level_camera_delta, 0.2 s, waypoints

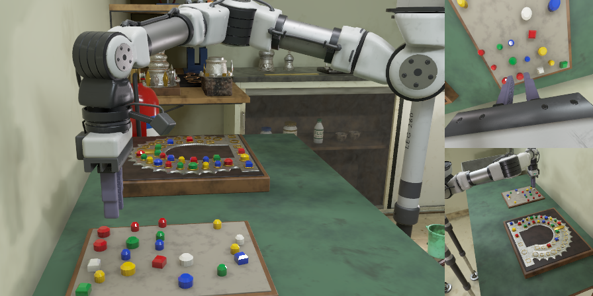R -163 274 631, 0 100 1, 1 1 -100, 22. Base. Camera 364, 0 28 96, 100 -1 0

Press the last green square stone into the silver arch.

R492501446500501500500 B500500500
